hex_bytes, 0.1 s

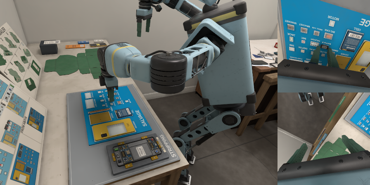R 40 248 986, 0 100 0, -42 0 -91, 110. L -107 468 643, 1 100 0, 35 0 -94, 23. Base. Camera 518, 3 56 83, 100 -5 0

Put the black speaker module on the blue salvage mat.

8008008008008008000007E678F82D800800800D90800800800
